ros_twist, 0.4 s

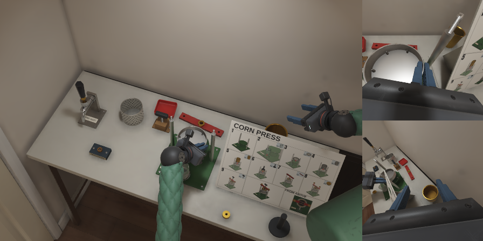R 705 -218 1136, 73 37 -57, 45 -89 0, 68. L 757 114 948, 45 -68 -58, -83 -55 1, 5. Base. Camera -146 404 2482, 56 -12 -82, -23 -97 -1

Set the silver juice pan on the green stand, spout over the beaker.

right_twist: {linear: {x: 0.000, y: 0.000, z: 0.000}, angular: {x: 0.00, y: 0.00, z: 0.00}}
right_gripper: {position: 0.068}
left_twist: {linear: {x: 0.004, y: 0.001, z: -0.017}, angular: {x: 0.00, y: -0.02, z: 0.02}}
left_gripper: {position: 0.000}
cmd_vel: {linear: {x: 0.000, y: 0.000}, angular: {z: 0.000}}
